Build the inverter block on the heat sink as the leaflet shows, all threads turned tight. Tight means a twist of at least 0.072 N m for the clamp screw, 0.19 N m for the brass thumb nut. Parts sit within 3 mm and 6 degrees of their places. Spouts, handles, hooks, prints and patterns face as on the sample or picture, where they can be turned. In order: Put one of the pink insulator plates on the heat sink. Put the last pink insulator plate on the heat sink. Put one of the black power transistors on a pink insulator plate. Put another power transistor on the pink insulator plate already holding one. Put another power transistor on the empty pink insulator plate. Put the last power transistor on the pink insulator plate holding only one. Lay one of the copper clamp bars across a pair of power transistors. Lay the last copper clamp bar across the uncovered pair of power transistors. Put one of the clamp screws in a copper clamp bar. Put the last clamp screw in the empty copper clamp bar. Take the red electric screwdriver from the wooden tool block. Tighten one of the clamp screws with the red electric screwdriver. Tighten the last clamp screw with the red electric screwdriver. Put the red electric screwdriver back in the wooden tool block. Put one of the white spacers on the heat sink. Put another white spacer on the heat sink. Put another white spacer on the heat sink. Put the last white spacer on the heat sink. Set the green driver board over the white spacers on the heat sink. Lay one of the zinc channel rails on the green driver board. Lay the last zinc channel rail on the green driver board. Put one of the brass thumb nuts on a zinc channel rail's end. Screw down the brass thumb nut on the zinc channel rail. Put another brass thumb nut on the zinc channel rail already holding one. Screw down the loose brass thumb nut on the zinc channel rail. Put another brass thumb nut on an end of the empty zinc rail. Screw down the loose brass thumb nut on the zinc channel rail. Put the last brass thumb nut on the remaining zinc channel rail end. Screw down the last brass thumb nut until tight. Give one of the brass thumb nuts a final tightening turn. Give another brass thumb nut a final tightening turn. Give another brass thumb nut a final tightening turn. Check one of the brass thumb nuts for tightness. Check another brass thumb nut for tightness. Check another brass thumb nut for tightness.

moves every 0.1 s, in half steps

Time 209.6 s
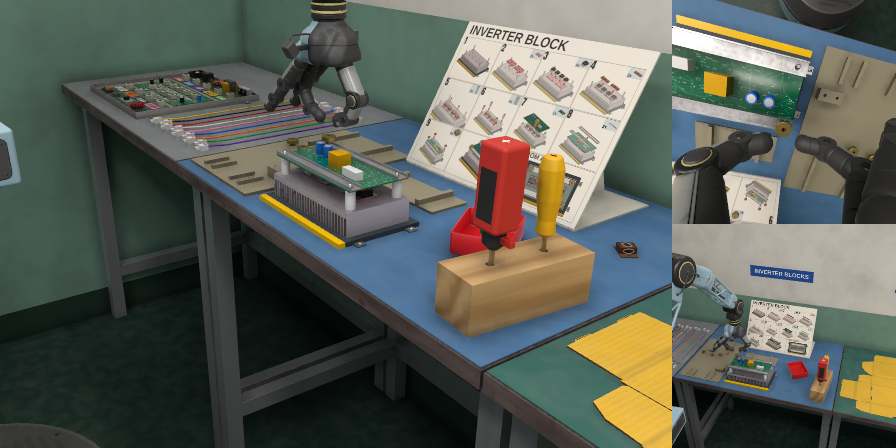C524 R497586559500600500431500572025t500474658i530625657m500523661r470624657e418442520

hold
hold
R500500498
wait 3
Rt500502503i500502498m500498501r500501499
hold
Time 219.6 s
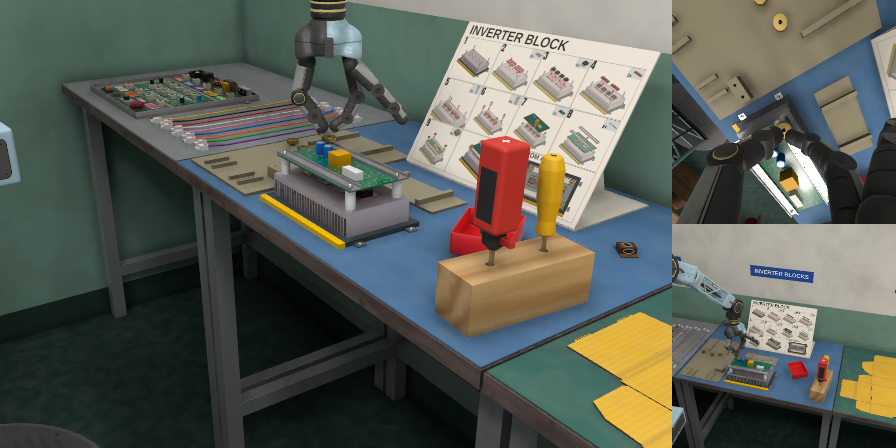C524 R497586559500600499599500511000t500487676i530625657m500511675r470625656e410444539

R500502500502406502500
R500498498502404502500
R502498500500404500500
R500500500500404500500
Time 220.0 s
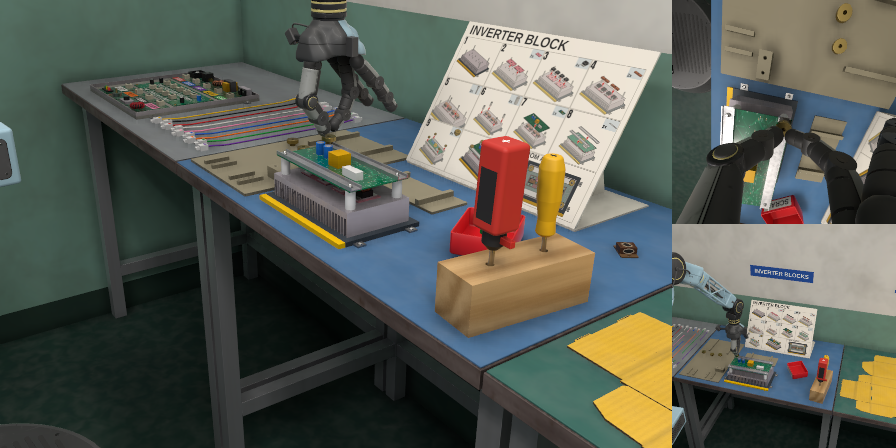C524 R497586559500600500567500574000t500487676i530625657m500511675r470625656e413442531

R498502500500404500500
R500500498500406500500
R500500500500406500500
R500500500502406502500
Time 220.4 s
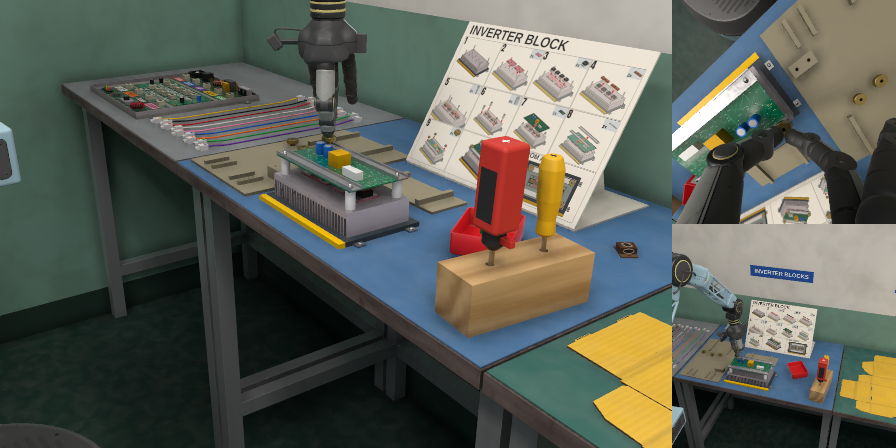C524 R497586559501600500502500600000t500487676i530625657m500511675r470625656e416442524

R500500500502404502500e515502470
R502500498500404500500
R500500500500404500500
R500500500500406500500
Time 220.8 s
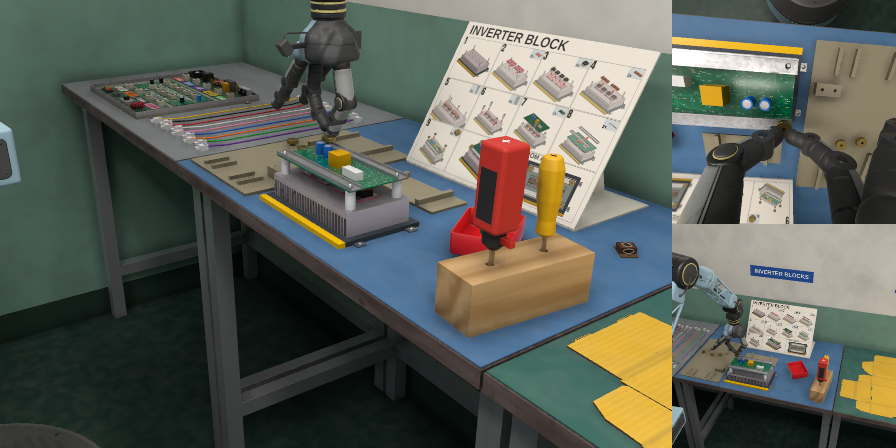C524 R497586559500600500436500577000t500487676i530625657m500511675r470625656e419442517

R500500498500406500500
R498500500500404502500
R500500500502404502500
R502500502502404500500
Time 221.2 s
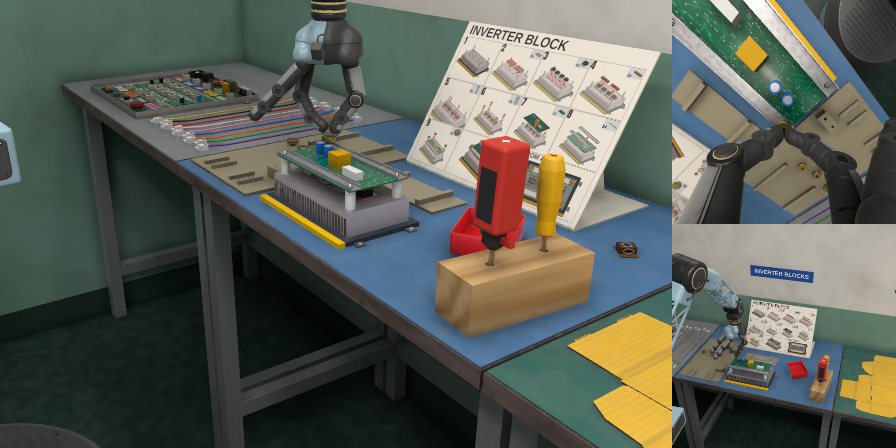C524 R497586559500600500401500516000t500487676i530625657m500511675r470625656e423443509

R500500500502410500500
R498500502500420500500
R500504498500434500500
R500510500500450500500
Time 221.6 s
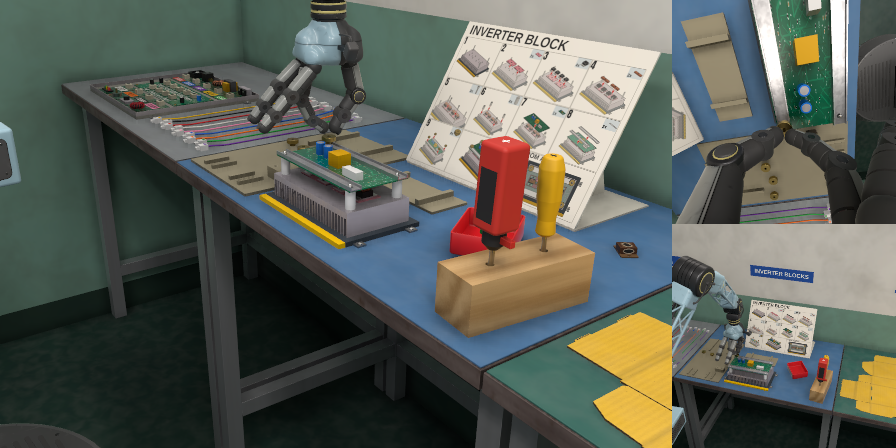C524 R497586559500600500408500460000t500487676i530625657m500511675r470625656e426445502

R500514500500470500500e516512480
R500514500e513510488
R498514498500508502500e506506501
R498516500500526502500t500498501
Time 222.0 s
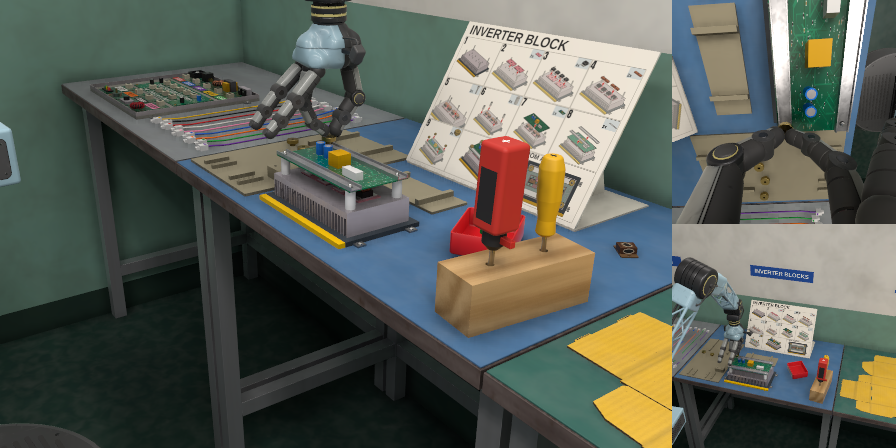C524 R497588559501600500410501456000t500489675i530625657m500511675r470625656e428447500

R498516498500548502500t500497502
R498516498500566502500t500495502
R498516498498580502500
R496516498498590502500t500495503
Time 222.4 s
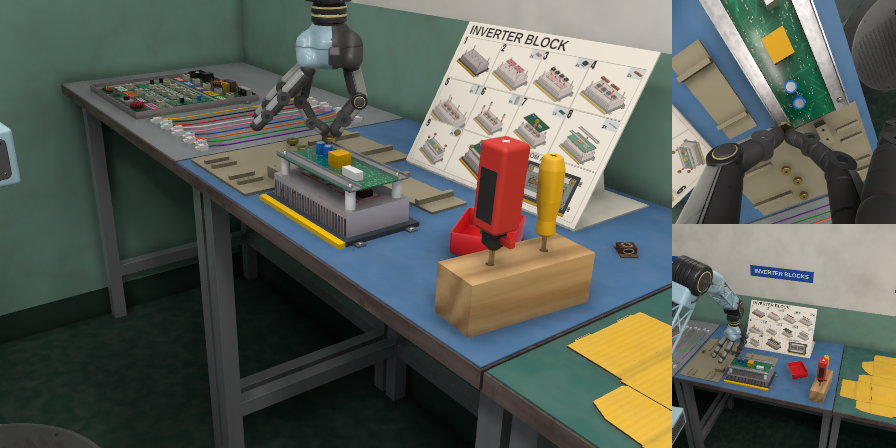C524 R497588559501600500400501505000t500488675i530625657m500511675r470625656e426445505

R498516498498596502500
R496516498498598502500t500497503
R496516500498598502500
R496516500498600502500
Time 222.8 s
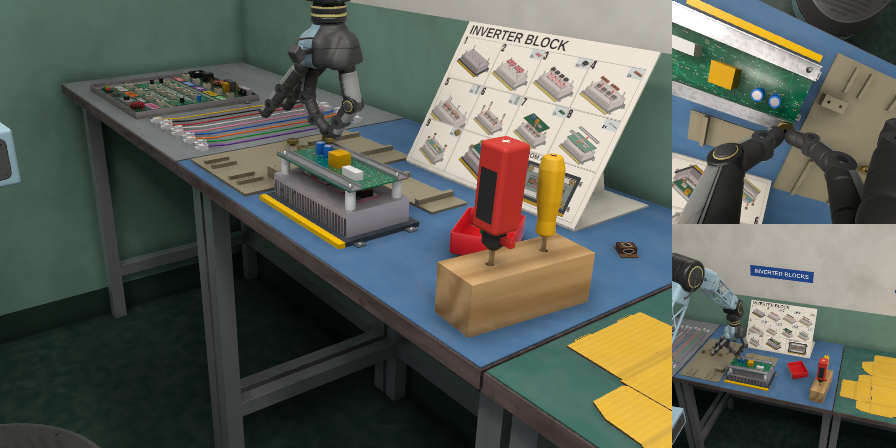C524 R497588559501600500427501569000t500488675i530625657m500511675r470625656e422444513

R496516502500600502500t500496502
R496516502500598502500
R496516502500598502500t500495502
R496516502500598502500
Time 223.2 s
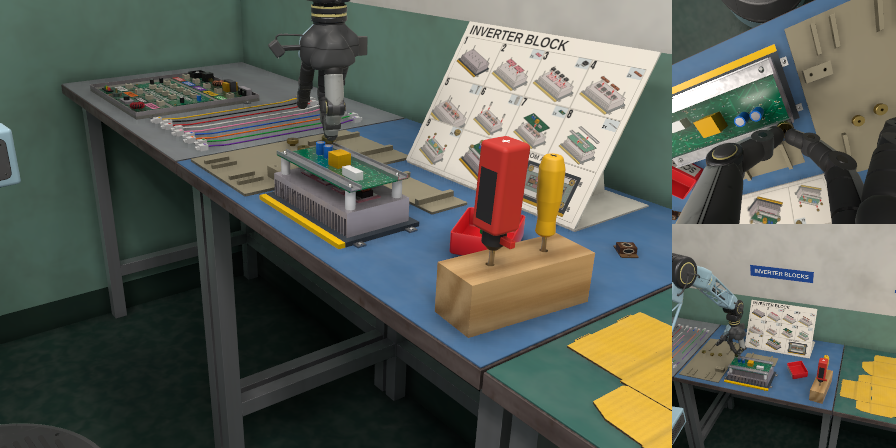C524 R497588558500600500491500600000t500487675i530625657m500511675r470625656e419443520

R496516502500598500500
R498516502500598500500t500497502
R498516502502598500500t500498502
R498516502502600500500t500499502
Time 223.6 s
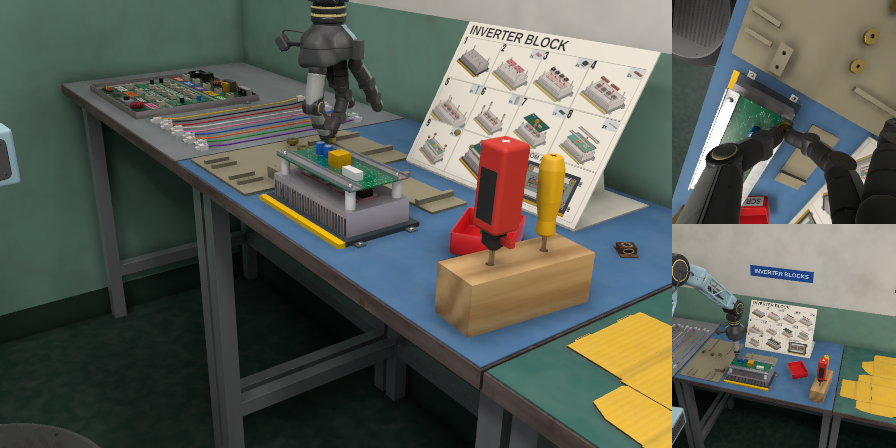C524 R497588558500600500558500581000t500487675i530625657m500511675r470625656e415443528

R498516504502600500500t500500501e489508546
R500516504500598500500t500500501
R500516504500598500500
R500516504500598498500t500501501
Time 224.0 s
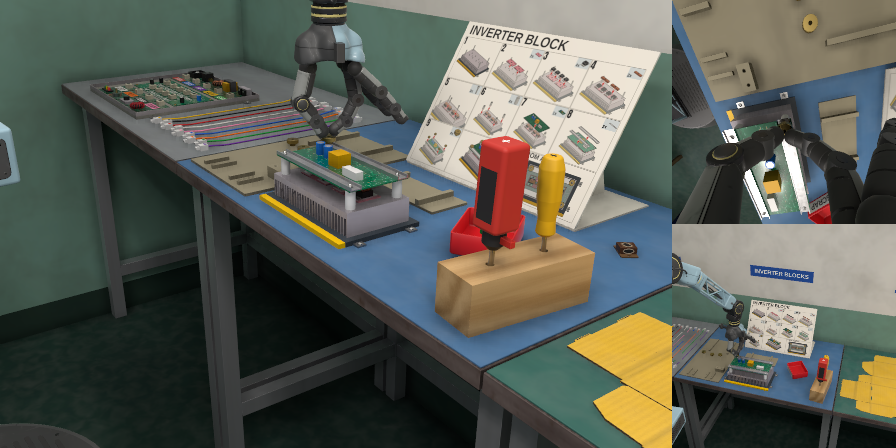C524 R497588558499600500597501522000t500488675i530625657m500511675r470625656e412444537

R502514504500598498500
R502514504500598498500
R504514502500600498500t500500501
R504514502500600498500t500499501
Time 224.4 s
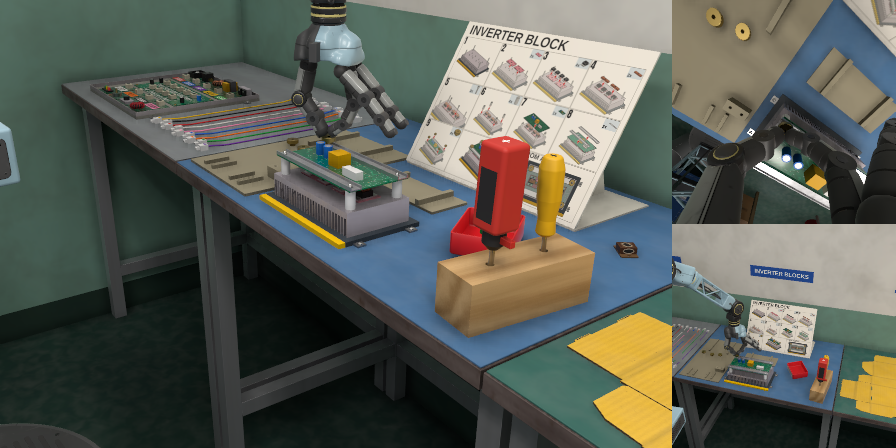C524 R496588559499600500592501461000t500489675i530625657m500511675r470625656e409446544

R504514502500598498500t500498502
R504514500498598498500t500497502
R504514500498598498500t500496502
R504514500498598498500t500495502e484526554
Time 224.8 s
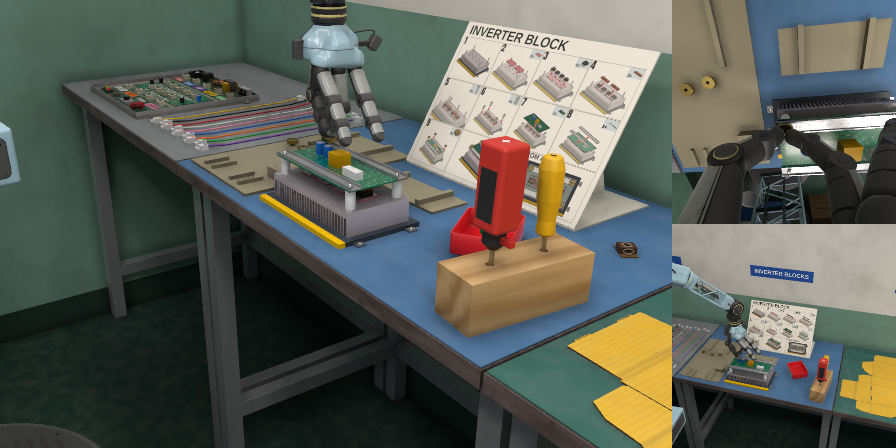C524 R497588559499600501536501407000t500488676i530625657m500511675r470625656e406449553

R504514498498600498500
R502514500498600498500t500495502
R502514500498598498500
R502514500498598500500
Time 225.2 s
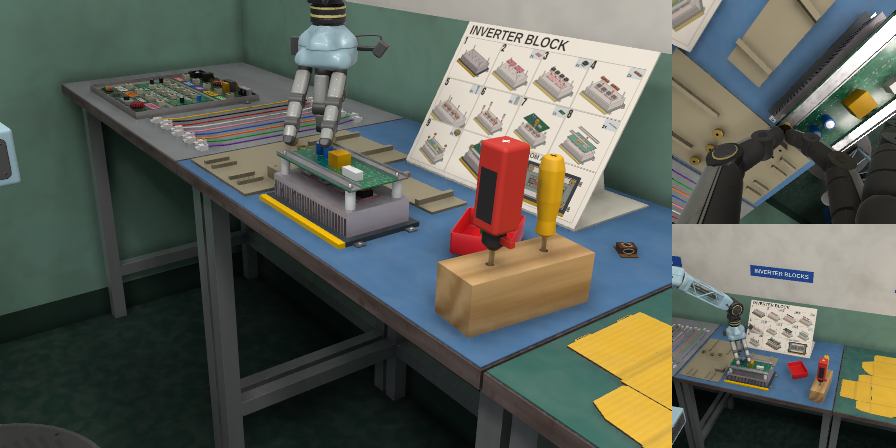C524 R497588559500600501465501406000t500488675i530625657m500511675r470625656e402453562

R502514500496598500500
R502514500496598500500t500496502
R502514500498594500500t500497502
R502512498498586500500
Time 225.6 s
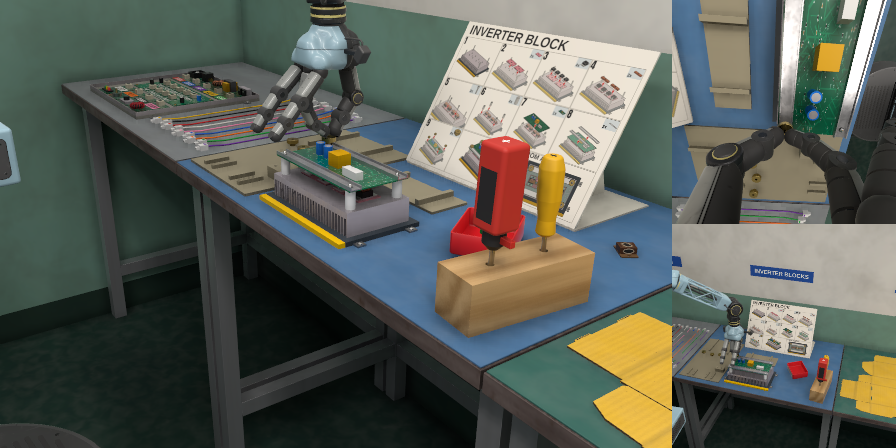C524 R497588559500600501413501450000t500488675i530625657m500511675r470625656e399459571

R500512498498574500500t500498502e491538543
R500512500498558502500
R500512500498538502500
hold
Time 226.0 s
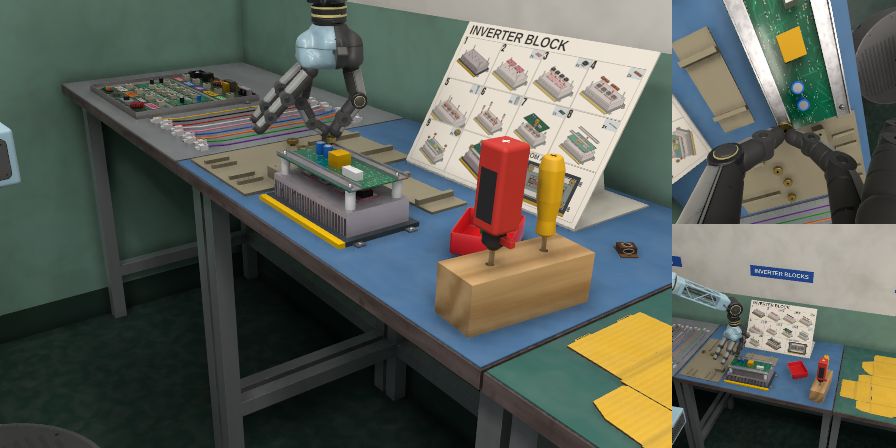C524 R497588559500600500401500484000t500489675i530625657m500511675r470625656e398464578

R498512498500506500500
Rt500496502
R498512500
R500506500t500495502
